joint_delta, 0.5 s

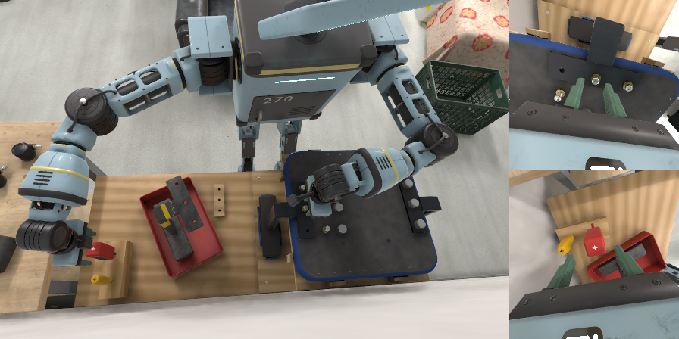R joints 102 73 -94 59 93 -83 -98, 446 -661 981, 0 0 -100, -100 10 0, 72. L joints 102 14 -88 97 88 -91 -13, 426 -1 1017, 0 0 -100, -100 10 0, 37. Torso joints 489. Base. Camera 623 -268 1836, -38 13 -91, 16 98 7

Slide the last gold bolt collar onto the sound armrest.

R500500500500500500500500 L511535505398507496364500 B500500500
